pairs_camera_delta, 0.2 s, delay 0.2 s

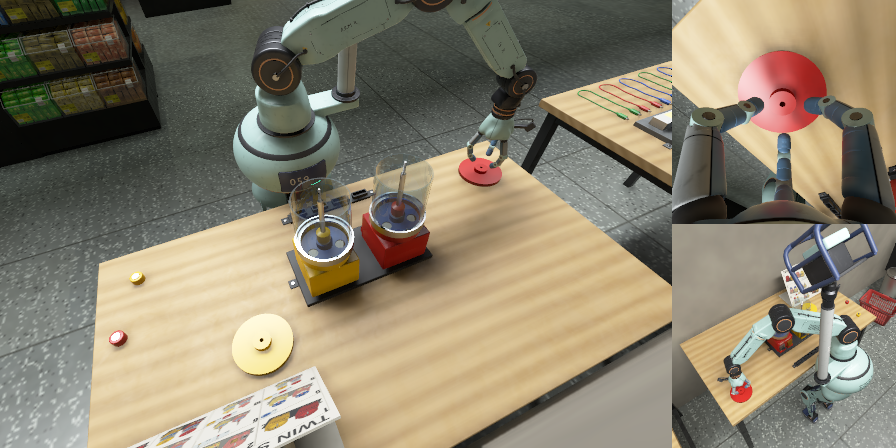R 469 -208 1023, 3 66 75, -60 61 -51, 53, tips 0 -34 147, 30 17 146, -29 17 147. Base. Camera 718, -3 -65 -76

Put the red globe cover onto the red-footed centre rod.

position x=+0 y=+4 z=+5 rotation rx=+0.0 ry=-0.1 rz=-0.2 grip=+1 thumb thumb_x=+0 thumb_y=+0 thumb_z=+0 index index_x=+0 index_y=+0 index_z=+0 middle middle_x=+0 middle_y=+0 middle_z=+0 | base forward=+0 left=+0 turn_left=+0.0
